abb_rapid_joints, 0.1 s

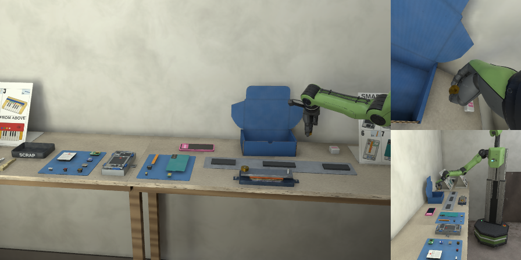R joints 27 41 63 -82 65, 496 -600 91, -5 -2 -100, 12 -99 2, 20, tips 15 27 124, 24 61 125, 6 63 125, -10 42 56. Torso joints 778. Base. Camera 203 1065 675, 43 -84 -34, -89 -45 0
MoveAbsJ [26.8,40.7,62.6,-81.6,65.4], vmax, fine, tool0;
g_MoveTo 20.4;
Set_thumb [15.1,26.5,124.2];
Set_index [23.5,60.9,125.4];
Set_middle [5.9,63.0,125.1];
Set_ring [-9.9,42.3,56.0];
Set_torso [777.6];
Set_base [0.0,0.0,0.0];

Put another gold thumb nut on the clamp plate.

MoveAbsJ [26.6,40.7,62.6,-81.4,65.6], vmax, fine, tool0;
g_MoveTo 5.4;
Set_thumb [17.0,48.4,117.2];
Set_index [21.6,49.3,121.4];
Set_middle [5.3,53.5,121.0];
Set_ring [-9.9,42.3,55.9];
Set_torso [803.7];
